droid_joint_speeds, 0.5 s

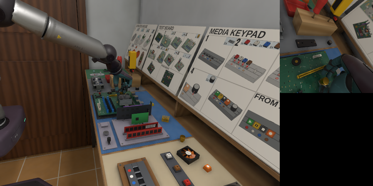R joints 32 31 46 92 -5 34 -32, 596 87 48, -1 -2 -100, 79 62 -2, 23, tips 15 28 124, 24 66 126, 7 66 125, -10 40 66, -21 39 60. Torso joints 506. Base. Camera 404 -673 372, 34 86 -38, 94 -34 6

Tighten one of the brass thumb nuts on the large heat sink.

[-0.34, 0.76, 0.32, -1.07, -0.31, 1.64, -1.61, 0.90, 0.000, 0.014, 0.002, 0.000, -0.018, 0.000, 0.000, -0.015, 0.000, 0.000, 0.000, 0.000, 0.000, 0.000, 0.000, 0.000, 0.000, 0.000, 0.000]
